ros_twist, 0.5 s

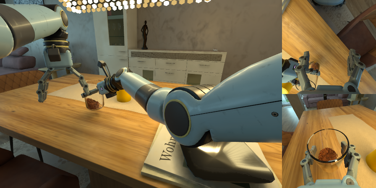R 801 -54 106, 74 52 -42, 57 -82 -1, 79. L 634 29 160, -11 0 -99, 0 100 0, 104. Camera 162 -36 334, 86 -36 -37, -39 -92 0

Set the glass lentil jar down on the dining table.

right_twist: {linear: {x: -0.008, y: 0.013, z: -0.060}, angular: {x: 0.00, y: 0.02, z: 0.00}}
right_gripper: {position: 0.047}
left_twist: {linear: {x: 0.000, y: 0.000, z: 0.000}, angular: {x: 0.00, y: 0.00, z: 0.00}}
left_gripper: {position: 0.104}
